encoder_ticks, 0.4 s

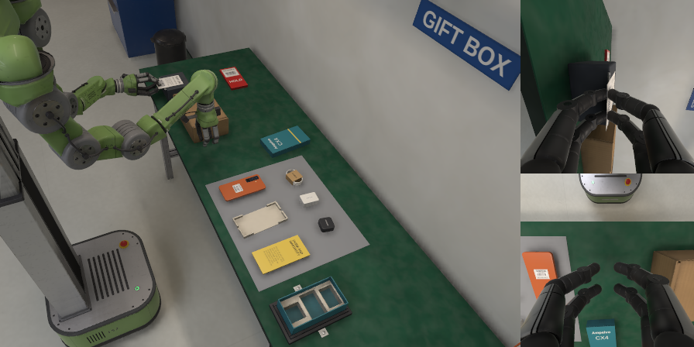R joints -20 15 37 58 125 142 54, 549 -24 125, 0 0 -100, -2 100 0, 19, tips 18 -17 147, 18 17 146, -18 17 147, -18 -17 147. L joints 59 -21 40 56 107 -68 96, 488 461 76, 98 -1 -17, 17 0 98, 0, tips 18 7 146, 18 -5 146, -18 -5 146, -18 7 147. Torso joints 759. Base. Camera 194 -1081 1133, 33 60 -73, 90 -44 5
1817,2220,2466,2708,3465,3662,2660,19,18,-17,147,18,17,146,-18,17,147,-18,-17,147,2720,1804,2499,2682,3264,1270,3138,0,18,7,146,18,-5,146,-18,-5,146,-18,7,147,759,0,0,2048

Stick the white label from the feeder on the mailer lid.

1824,2217,2501,2672,3470,3655,2466,19,18,-17,147,18,17,146,-18,18,147,-18,-17,147,2724,1769,2534,2723,3263,1259,3177,0,19,-9,137,18,15,134,-18,15,134,-18,-17,133,759,0,0,2048
